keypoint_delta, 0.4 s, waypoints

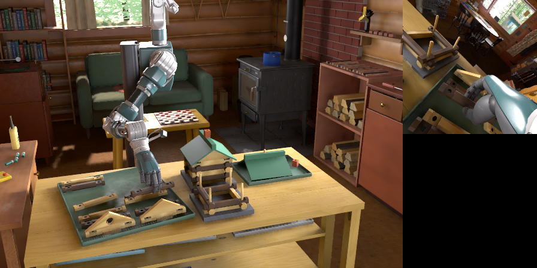R -189 735 1468, 1 100 0, 47 0 -88, 17, tips 14 30 124, 24 61 125, 7 62 126, -10 40 60, -21 40 55. Base. Camera 810, -1 34 94, 100 2 0

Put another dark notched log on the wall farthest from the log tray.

R533466501503500485495500515t501517495i499491497m499492497r500501497l500500498 B500500500
